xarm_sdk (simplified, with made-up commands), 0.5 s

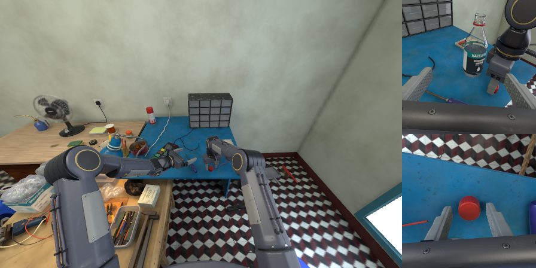R 659 -101 29, 2 0 -100, -23 97 0, 51. L 642 50 173, 66 -68 -31, -72 -69 0, 110. Camera 62 -4 750, 80 -4 -59, -5 -100 0
right.set_servo_cartesian([659.4, -100.9, 28.5, -179.9, 1.4, -166.9])
right.set_gripper_position(394)
left.set_servo_cartesian([641.5, 50.2, 173.4, 180.0, -72.0, -46.0])
left.set_gripper_position(850)

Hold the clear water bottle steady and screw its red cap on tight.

right.set_servo_cartesian([659.8, -100.1, 14.6, -179.9, -0.3, -167.2])
right.set_gripper_position(0)
left.set_servo_cartesian([641.2, 50.2, 173.5, 179.9, -72.0, -46.0])
